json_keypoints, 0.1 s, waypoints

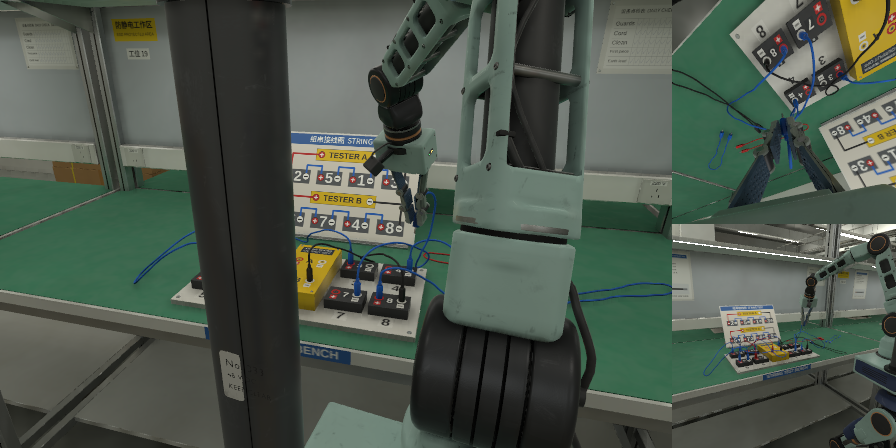R 553 166 1051, 37 -9 -92, 22 98 -1, 12. Base. Camera -262 10 1357, 86 35 -37, 37 -93 -1
{"arm": {"points": [508.3, 177.1, 1162.1, 549.7, 150.4, 1051.6, 556.7, 181.6, 1051.3]}, "base": [0.0, 0.0, 0.000]}

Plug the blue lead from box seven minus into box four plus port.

{"arm": {"points": [525.5, 231.0, 1135.4, 582.8, 200.7, 1033.9, 589.2, 219.8, 1033.8]}, "base": [0.2, 0.4, 0.000]}
